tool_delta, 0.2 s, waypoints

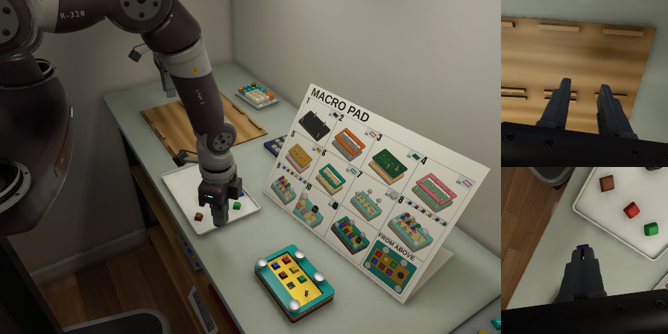R -70 609 581, -1 100 0, 29 0 96, 3. L -259 563 1086, 0 100 -1, -41 1 91, 36. Base. Camera 683, -1 63 78, 100 1 0

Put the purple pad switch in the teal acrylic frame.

R448474499500500523497 L499500500500500500500 B500500500
